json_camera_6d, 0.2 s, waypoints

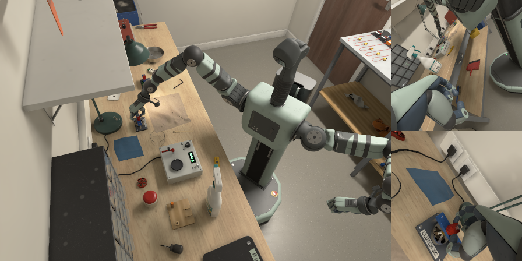R -312 -70 1394, -2 61 79, -88 36 -30, 11, tips 10 23 90, 21 56 92, 6 38 59, -9 35 53. L 564 319 1035, -2 61 79, 94 29 -20, 6, tips 14 -26 90, 15 -53 92, 5 -36 63, -9 -34 56. Base. Camera 1115, 2 -62 -79
{"right": {"position": [-0.312, -0.070, 1.394], "rotation": [0.473, 0.700, -0.535, -0.881, 0.364, -0.302], "gripper": 0.011, "thumb": [0.010, 0.023, 0.090], "index": [0.021, 0.056, 0.092], "middle": [0.006, 0.038, 0.059], "ring": [-0.009, 0.035, 0.053]}, "left": {"position": [0.564, 0.319, 1.035], "rotation": [0.353, -0.735, 0.580, 0.936, 0.289, -0.203], "gripper": 0.006, "thumb": [0.014, -0.026, 0.090], "index": [0.015, -0.053, 0.092], "middle": [0.005, -0.036, 0.063], "ring": [-0.009, -0.034, 0.056]}, "base": [0.000, 0.000, 0.000]}

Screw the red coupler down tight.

{"right": {"position": [-0.312, -0.070, 1.394], "rotation": [0.473, 0.700, -0.535, -0.881, 0.364, -0.303], "gripper": 0.004, "thumb": [0.006, 0.029, 0.089], "index": [0.025, 0.050, 0.091], "middle": [0.006, 0.038, 0.058], "ring": [-0.009, 0.035, 0.053]}, "left": {"position": [0.564, 0.319, 1.035], "rotation": [0.353, -0.734, 0.580, 0.936, 0.289, -0.203], "gripper": 0.006, "thumb": [0.014, -0.026, 0.090], "index": [0.014, -0.053, 0.092], "middle": [0.005, -0.036, 0.062], "ring": [-0.009, -0.034, 0.056]}, "base": [0.000, 0.000, 0.000]}
